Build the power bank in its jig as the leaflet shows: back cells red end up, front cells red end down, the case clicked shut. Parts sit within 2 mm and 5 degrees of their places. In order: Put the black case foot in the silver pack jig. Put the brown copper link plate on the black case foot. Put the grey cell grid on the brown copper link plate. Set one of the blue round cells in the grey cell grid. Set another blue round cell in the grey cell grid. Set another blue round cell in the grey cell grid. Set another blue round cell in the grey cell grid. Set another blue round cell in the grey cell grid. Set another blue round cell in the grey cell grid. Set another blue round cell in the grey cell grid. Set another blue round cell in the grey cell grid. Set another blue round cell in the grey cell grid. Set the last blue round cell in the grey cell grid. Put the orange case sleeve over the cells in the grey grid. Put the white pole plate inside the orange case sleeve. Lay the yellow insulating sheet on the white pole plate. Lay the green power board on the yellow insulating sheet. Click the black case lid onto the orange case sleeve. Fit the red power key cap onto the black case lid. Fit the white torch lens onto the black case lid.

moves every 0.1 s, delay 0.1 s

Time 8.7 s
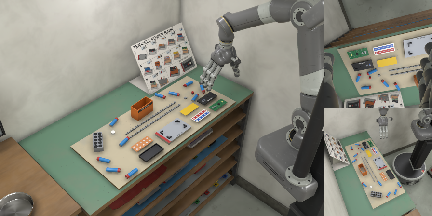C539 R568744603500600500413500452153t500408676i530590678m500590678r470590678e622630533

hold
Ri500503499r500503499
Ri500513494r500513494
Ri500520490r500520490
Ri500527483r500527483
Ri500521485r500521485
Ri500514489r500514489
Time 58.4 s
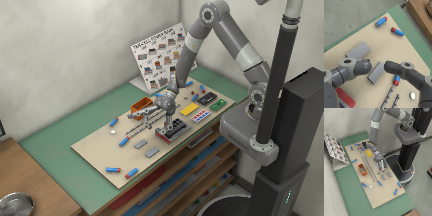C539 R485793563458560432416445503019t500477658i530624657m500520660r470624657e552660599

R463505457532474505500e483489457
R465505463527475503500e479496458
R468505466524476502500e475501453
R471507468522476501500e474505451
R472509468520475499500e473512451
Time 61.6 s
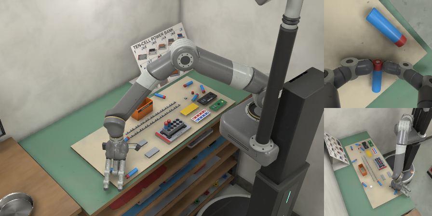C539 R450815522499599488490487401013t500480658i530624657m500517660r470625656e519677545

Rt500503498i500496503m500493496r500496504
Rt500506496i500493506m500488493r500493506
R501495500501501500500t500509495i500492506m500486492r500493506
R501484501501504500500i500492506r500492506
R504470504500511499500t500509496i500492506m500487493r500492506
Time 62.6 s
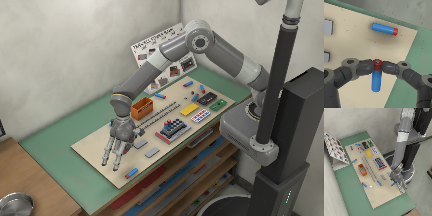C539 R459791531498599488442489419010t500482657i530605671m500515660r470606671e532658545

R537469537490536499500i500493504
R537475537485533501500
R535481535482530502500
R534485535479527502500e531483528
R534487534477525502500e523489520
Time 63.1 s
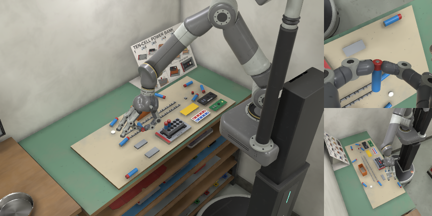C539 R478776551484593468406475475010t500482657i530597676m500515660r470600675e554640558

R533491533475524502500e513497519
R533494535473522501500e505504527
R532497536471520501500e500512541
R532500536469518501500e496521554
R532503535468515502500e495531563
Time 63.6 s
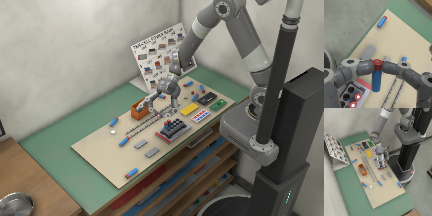C539 R496771569462569439408474529010t500482657i530597676m500515660r470599675e561639572

R529508532470510505500e496541570
R526513530472505509500e500551574
R524517527474503510500
R519522522478502511500
R514526517481501512500
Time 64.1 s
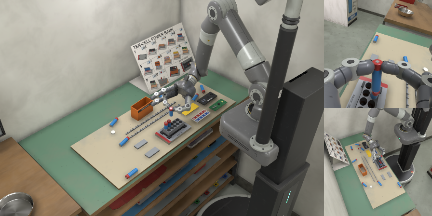C539 R510776585446526420416486552010t500482657i530597676m500515660r470599675e561661608

R509528513485500511500
R504528508491500507500
R500522503496500503500
R499511500
R500503499
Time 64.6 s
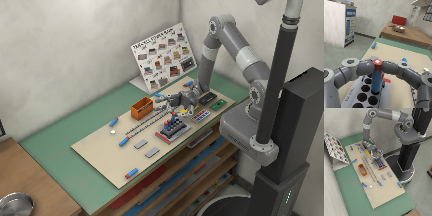C539 R512789590444503417418485555010t500482657i530597676m500515660r470599675e567690630

R501500499500501500500
hold
hold
hold
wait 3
R498503499
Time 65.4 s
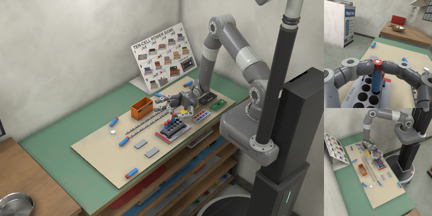C539 R512789590443503418419485556010t500482657i530597676m500515660r470599675e567691630

R496505498
R497505498
R499504500
R500503500500500499500
R500502500499500498500
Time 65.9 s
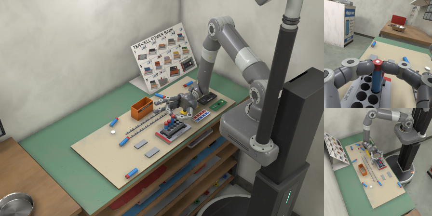C539 R511791589443503418418485556010t500482657i530597676m500515660r470599675e566693630

R498503501496500496500
R497504503494500494500e492508499
R497504504494500493500
R497505503495500494500
R499508501496500497500
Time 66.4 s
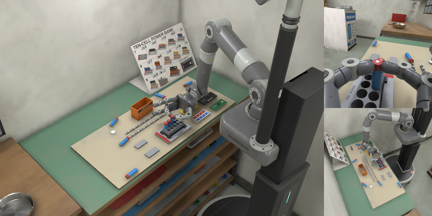C539 R510793590444502417417498556010t500482657i530597676m500515660r470599675e563695630

R500510500
R500510500
R500508500
hold
R500501500
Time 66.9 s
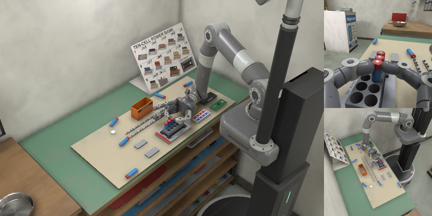C539 R510798591444500417417500556010t500482657i530597676m500515660r470599675e562701631

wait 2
Rt500504498m500492497
Rt500500499m500499500
Rt500498500m500501500
Rt500497500m500503500
Rt500497500m500504500
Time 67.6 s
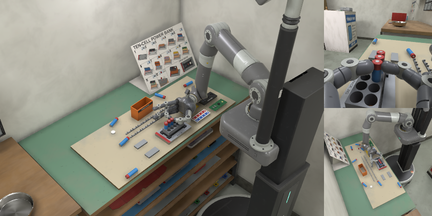C539 R510798591444500417417500556012t500481657i530597676m500515660r470599675e562701631

Rt500497500m500503500
Rt500499500i500505497m500502500r500505497
Ri500509495r500508495
R500496500501500499500i500516490m500501500r500514491
R499489499503500498500i500516490r500515490
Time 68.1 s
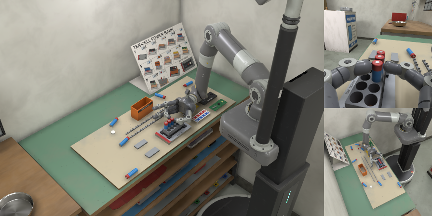C539 R510798591444500417417500556018t500478657i530601674m500519660r470603673e562701631

R495485492509501495500i500516489m500501500r500515489
R488487481516501489500i500511491r500511492e472444461
R482490472520501485500i500507494r500507494e466437446
R477493466520502485500i500504497e476440445
R476496464520502486500i500503497e486445445
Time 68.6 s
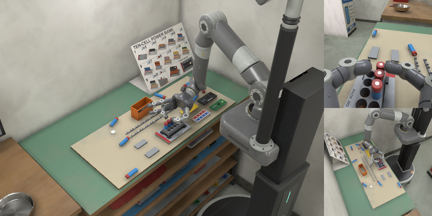C539 R505793583444526421418500558019t500478657i530620661m500520660r470623658e553679616

R476498463519502486500i500503497r500502498e487451440
R475499462519502487500i500502498r500503497
R474500461518502488500
R475501461518502488500
R475502462518502488500
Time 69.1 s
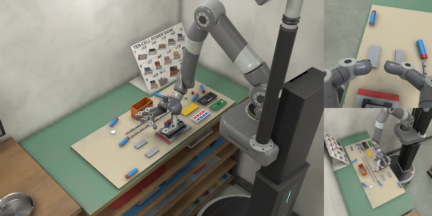C539 R492793563453563439421500561019t500478657i530624657m500520660r470622659e546655584

R475503462517502489500
R477503464516502490500
R479503469514502491500
R480504471513501492500
R481505472512501493500
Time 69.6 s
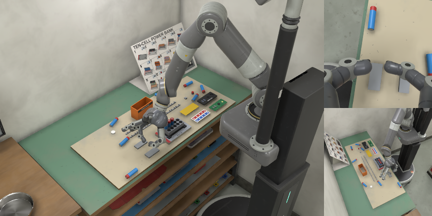C539 R480795544466586463423497564019t500478657i530624657m500520660r470622659e544647554

R482505473512502493500
R482505474512502493500
R483506474512501494500e495514447
R483507474512501493500e495518449
R481510473513502492500e494526444
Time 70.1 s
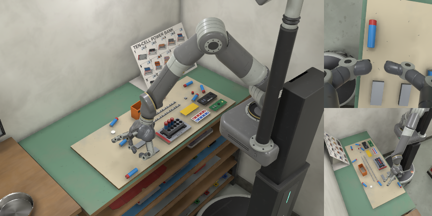C539 R470798529477596483424494565019t500478657i530624657m500520660r470622659e542651528

R479514469515503491500e493536439
R480516469515502492500e492540447
R486518477511501495500e491532469
R492517488505501498500e492522486
R496510497
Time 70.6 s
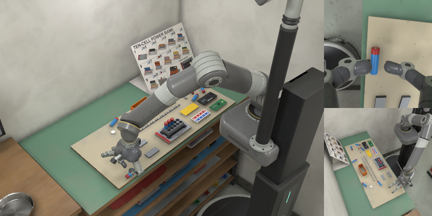C539 R461805514491599507425488566019t500478657i530624657m500520660r470622659e538668503

hold
R501500500500500500500
hold
hold
R500506501500501500500
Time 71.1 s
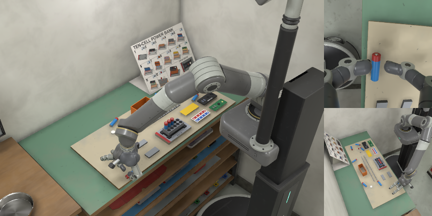C539 R460808513491599508426488566019t500478657i530624657m500520660r470622659e537671501

R500512501500503500500
R500515501
R500513500
R501509500
R500505500t500504501m500496500r500502498
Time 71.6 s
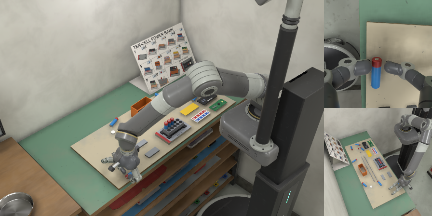C539 R460814514492599509428488568019t500478657i530624657m500520660r470622659e534675501

Rm500495500
Rt500505500m500495500
Rt500499500m500495500r500503497
Rt500502498i500498502m500495497r500502498
Rt500506496i500493506m500490494r500499501
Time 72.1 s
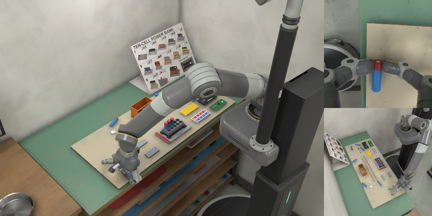C539 R460815513492599508428488568013t500481659i530624657m500517661r470621660e534675501

R501499500t500510494m500486491r500495504
R501488501t500509495i500492506m500487493r500493505
R502475503500499500500t500510495i500492506m500486492r500492506
R508461510500497500500i500492506r500492505
R514453518501495500500i500492505r500492505
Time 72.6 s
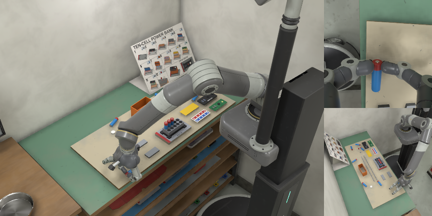C539 R460810514491599508427488568011t500481657i530615665m500515660r470613666e536672501

R521452526501495499500i500492505r500493505
R526457533500495499500i500492505r500492504
R530463539497494501500i500492505r500495503
R532468542494494503500i500493504r500499500e528460542
R530475538491495505500r500498501e527467541
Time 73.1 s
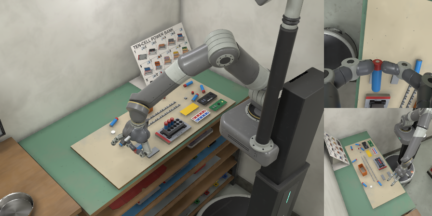C539 R471786529489599506421488560010t500482658i530603673m500515660r470601674e550649515

R526481533489495507500e524474540
R523485531488495507500e522480540
R521489529488496507500i500498500r500497501e517485539
R519492526488497507500
R517493523488497507500i500498501r500498501
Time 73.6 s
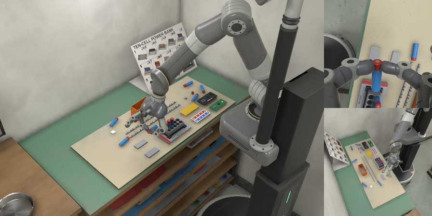C539 R485776547477596484417489554010t500482658i530598675m500515660r470599675e563635537

R517493523489497507500i500498501r500497501
R519493525488497508500
R520495526486496509500
R520497528485496510500
R520498528485497510500
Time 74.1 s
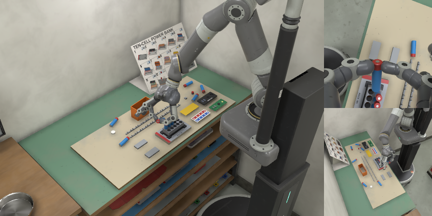C539 R495772560464585462415488552010t500482658i530595676m500515660r470594676e567633555

R521500529484497511500
R521502530483497513500
R521503531482497513500e481530556
R521506530481497513500e484537562
R520511528480497513500
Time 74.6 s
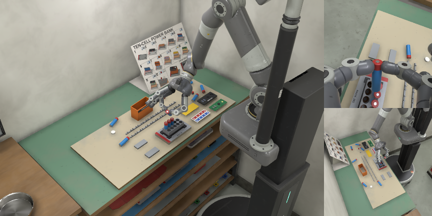C539 R506771576451560437416484551010t500482658i530595676m500515660r470594676e560642578

R519514528478498513500
R518517527478498513500
R514522522480498512500e519564570
R510526517482498511500e526567562
R506527512486499509500e520561545
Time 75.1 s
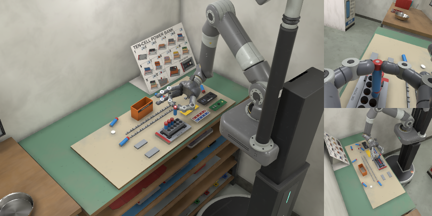C539 R515778590443520420418484554010t500482658i530595676m500515660r470594676e562670616

R502526507491500505500e508546526
R499520502496500502500e500528512
hold
hold
hold
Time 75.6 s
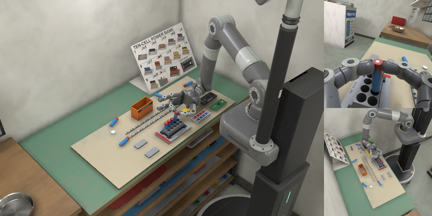C539 R516789594443502418418485556010t500482658i530595676m500515660r470594676e567691630

R499503499501501499500
R498506498502501499500
R499505498
R500504499
R500503500499500499500
